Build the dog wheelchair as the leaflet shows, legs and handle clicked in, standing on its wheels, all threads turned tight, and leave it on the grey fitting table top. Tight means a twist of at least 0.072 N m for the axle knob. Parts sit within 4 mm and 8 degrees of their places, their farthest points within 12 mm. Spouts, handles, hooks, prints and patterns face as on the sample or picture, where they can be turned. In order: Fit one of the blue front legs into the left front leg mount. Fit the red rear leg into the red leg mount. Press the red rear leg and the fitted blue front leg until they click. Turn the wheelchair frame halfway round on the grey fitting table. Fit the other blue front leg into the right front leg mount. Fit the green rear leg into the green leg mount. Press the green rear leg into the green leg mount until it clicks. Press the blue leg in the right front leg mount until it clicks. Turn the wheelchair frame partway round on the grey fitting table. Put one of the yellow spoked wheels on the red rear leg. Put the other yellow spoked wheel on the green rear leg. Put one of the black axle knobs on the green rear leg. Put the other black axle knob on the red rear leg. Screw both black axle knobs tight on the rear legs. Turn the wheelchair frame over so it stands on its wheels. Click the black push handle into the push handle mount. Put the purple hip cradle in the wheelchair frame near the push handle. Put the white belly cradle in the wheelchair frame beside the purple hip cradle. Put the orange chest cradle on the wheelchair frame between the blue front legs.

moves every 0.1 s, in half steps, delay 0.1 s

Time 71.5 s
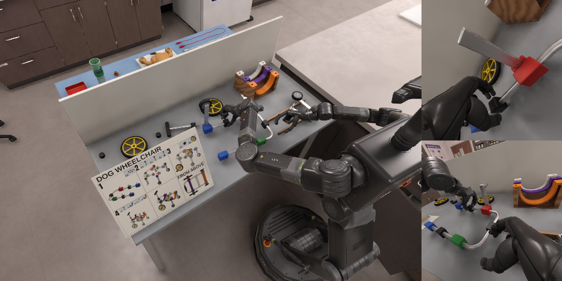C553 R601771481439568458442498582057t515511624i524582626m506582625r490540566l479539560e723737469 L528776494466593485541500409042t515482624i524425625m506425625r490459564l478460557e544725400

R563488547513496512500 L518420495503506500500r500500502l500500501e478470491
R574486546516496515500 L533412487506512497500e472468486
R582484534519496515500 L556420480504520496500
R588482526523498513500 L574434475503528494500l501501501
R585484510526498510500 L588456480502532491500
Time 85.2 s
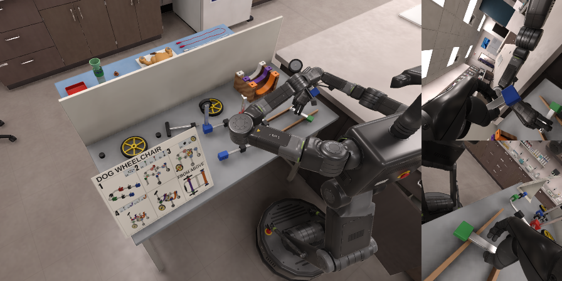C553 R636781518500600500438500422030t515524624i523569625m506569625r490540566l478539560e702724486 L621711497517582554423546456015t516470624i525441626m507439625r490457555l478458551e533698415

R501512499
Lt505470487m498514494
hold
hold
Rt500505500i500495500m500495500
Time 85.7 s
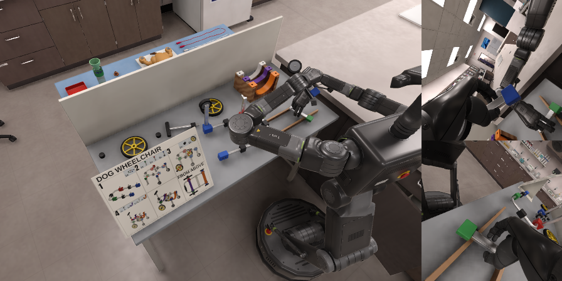C553 R636784518500600500438500422030t515524624i523569625m506569625r490540566l479539560e701725486 L621711497518582554423546456015t517470624i525440626m506440625r490457555l478458551e533697415

hold
Rt500505500i500495500m500495500
Rt500504500i500495500m500495500
Rt500504500i500495500m500495500
Rt500499500i500499500m500495500
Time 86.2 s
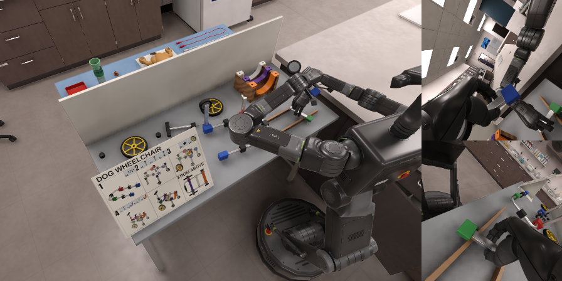C553 R636784518500600500438500422019t515529624i524563626m506563626r490540566l479539560e701725486 L621711497518582554423546456015t518470624i525440626m506440625r490457555l478458551e533698415

Rt501506499i500497499m500497499 Lt502469487m500512494
Rt502519494i499492497m500493496r500500497l500501498
Rt503530489i498487495m499489494l501500497
Rt503531487i498485494m499487493r500500497l501501497
Ri497484494m499485493r500500497l501501497
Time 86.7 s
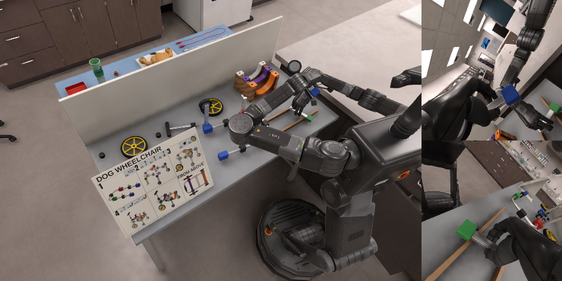C553 R636784518500600500438500422015t515531624i524561625m506561625r490540564l479539557e701725486 L621711497518582554423546456015t517470624i525440626m507440625r490457555l478458551e533698415

Rr500500497
Rr500500497l500500498
Rr500500497l500500498
hold
R501488499r500501497l500501498
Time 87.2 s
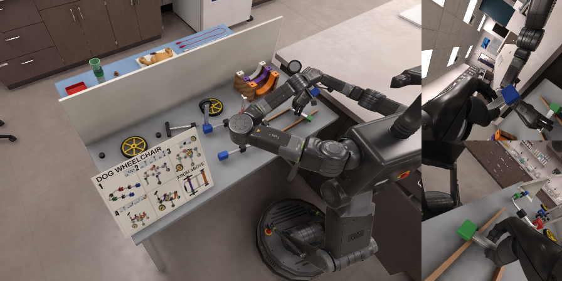C553 R636784518500600500438500422015t514532624i523561625m506561625r490540559l479540554e701725486 L621711497518582554423546456015t517470624i525440626m507440625r490457555l478458551e533698415

R501474499
R501458499
R501442499r500501499l500501498e516476509
R501430499e515470513
R503426500
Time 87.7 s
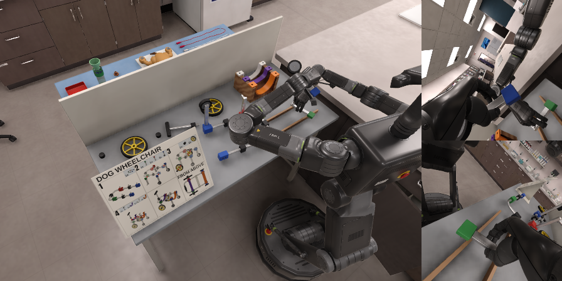C553 R636774518500600501438501422015t515532624i523561625m506561625r490541557l478542551e703722487 L621711497518582554423546456015t517470624i525440626m507440625r490457555l478458551e533697415

R503434497r499501499
R503448497
R501468496
R501486499 Lt501470487
hold
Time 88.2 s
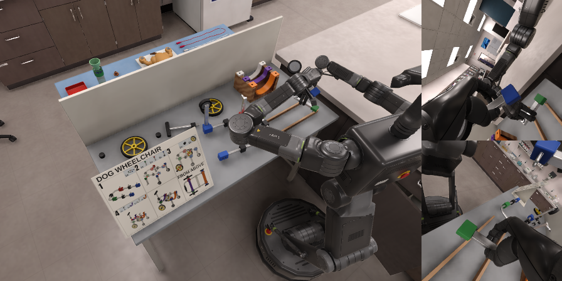C553 R636761518500600501438500422015t515532624i523561625m506561625r490542556l478542551e706717489 L621711497518582554423546456015t517470624i525440626m507440625r490457555l478458551e533697415

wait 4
L503496497
hold
hold
hold
B499502500
B496510500
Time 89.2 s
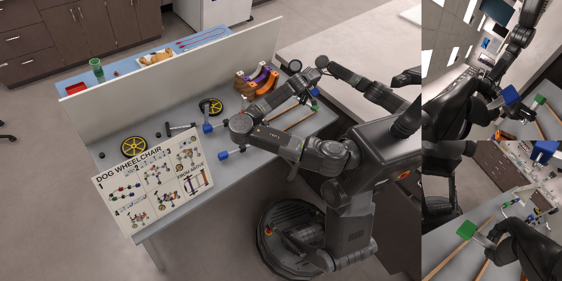C553 R636761518500600500438500422015t515532624i523561625m506561625r490542556l478542551e706717490 L621711497517582554423546456015t516470624i525441626m507440625r490457555l478458551e533697415

R500496497 B490521500
B485531500
B481541500
B478549499
B474555499
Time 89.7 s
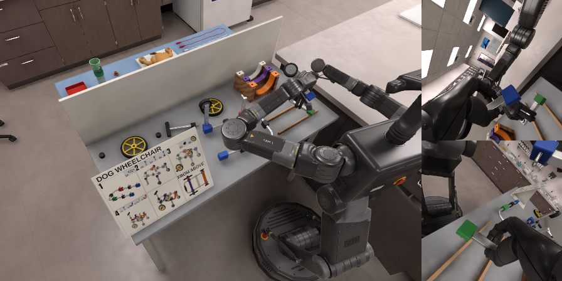C553 R626761509500600500438500422015t515532624i523561625m506561625r490542556l478542551e696717480 L612711488517582554422545456015t516470624i525441626m507440625r490457555l478458551e523697405

B473557499
B473559500
B473559500
B474556500
B476552499
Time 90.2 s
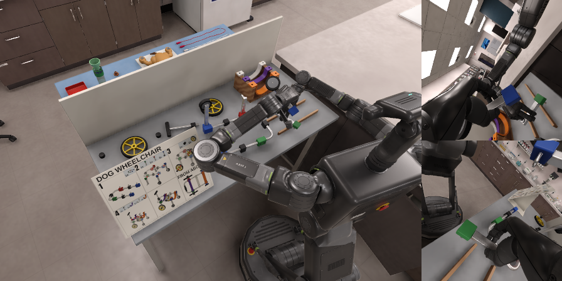C553 R602761485500600500438500422015t515532624i523561625m506561625r490542556l478542551e671717456 L587711464518582554422546456015t516470624i525441626m507440625r490457555l478458551e498697382

B478546499
B482538500
B487529500
B492517500
B496507500
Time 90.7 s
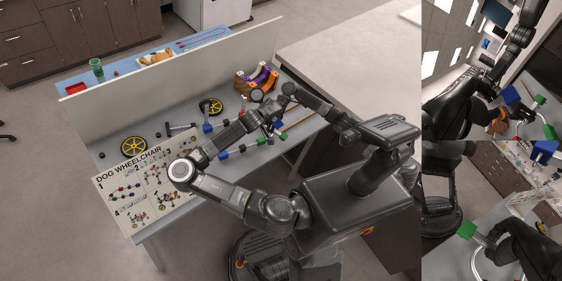C553 R582761466500600501438501422015t515532624i523561625m506561625r490542556l478542551e652717437 L567711445518582555422546457015t516470624i525441626m507440625r490457555l478458551e479697364

hold
hold
hold
hold
hold
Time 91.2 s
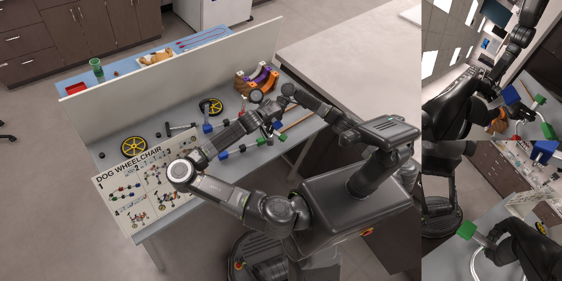C553 R583761466500600500437500422015t515532624i523561625m506561625r490542556l478542551e652717437 L568711446518582554422545456015t516470624i525441626m507440625r490457555l478458551e479697363

hold
hold
hold
R503498497504502504500 L498504496503500503500
R502498491512504508500 L492512490507498507500
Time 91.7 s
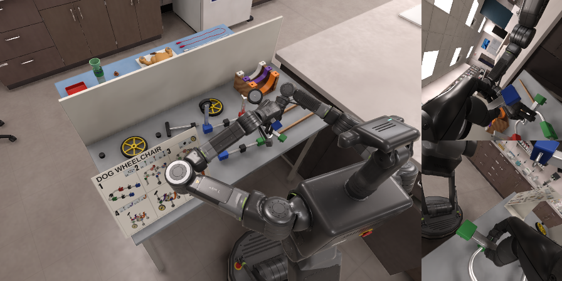C553 R582761466500600500438500422015t515532624i523561625m506561625r490542556l478542551e652717437 L567711445518582554422546456015t516470624i525441626m507440625r490457555l478458551e479697363

R502498486518506513500 L485524487510496512500
R502498483524506519500 L479534484515496516500
R503500481527508521500 L475542483518496519500
R503502481528508523500 L474546481519496520500
R501500482529508524500 L474548481521496522500
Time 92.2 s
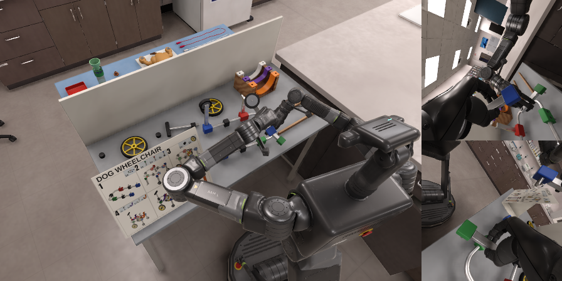C553 R582761463487598518433505426015t515532624i523561625m506561625r490542556l478542551e665723434 L562718442507577563419541459015t516470624i525441626m507440625r490457555l478458551e477702357

R501500482529508521500 L471548482521496522500
R501502482529508521500 L469548483521494522500t503469487
R501502482528508523500 L471548482521494522500
R501504482528508523500 L471548482521494522500
R501504482528508523500 L471548482521496522500
